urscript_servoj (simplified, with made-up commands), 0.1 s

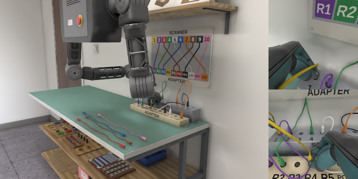R joints 0 11 -48 92 -22 -42 89, 433 60 62, 15 55 -82, 97 -26 1, 0, tips 15 37 124, 16 58 126, 7 45 63, -10 43 56. L joints -6 14 -17 102 -15 -49 87, 534 199 114, 42 -41 -81, -70 -71 0, 0, tips 17 -36 125, 17 -51 126, 6 -44 63, -10 -42 56. Torso joints 527. Base. Camera -510 -971 444, 60 77 -20, 79 -61 0
right: servoj([0.0009, 0.1903, -0.8371, 1.6111, -0.3885, -0.7275, 1.5579])
right: rq_move(255)
right: set_thumb([0.015, 0.037, 0.124])
right: set_index([0.016, 0.058, 0.126])
right: set_middle([0.007, 0.045, 0.063])
right: set_ring([-0.010, 0.043, 0.056])
left: servoj([-0.1121, 0.2523, -0.2934, 1.7842, -0.2699, -0.8481, 1.5154])
left: rq_move(255)
left: set_thumb([0.017, -0.036, 0.125])
left: set_index([0.017, -0.051, 0.126])
left: set_middle([0.006, -0.044, 0.063])
left: set_ring([-0.010, -0.042, 0.056])
set_torso([0.527])
set_base([0.000, 0.000, 0.0000])

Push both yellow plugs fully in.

right: servoj([-0.0037, 0.1922, -0.8370, 1.6155, -0.3910, -0.7283, 1.5593])
right: set_thumb([0.017, 0.055, 0.118])
right: set_index([0.019, 0.039, 0.119])
left: servoj([-0.1208, 0.2464, -0.2984, 1.7629, -0.2793, -0.8436, 1.5192])
left: rq_move(254)
left: set_thumb([0.017, -0.057, 0.117])
left: set_index([0.020, -0.033, 0.118])
left: set_ring([-0.010, -0.042, 0.057])
set_torso([0.526])
set_base([0.000, 0.000, -0.0004])
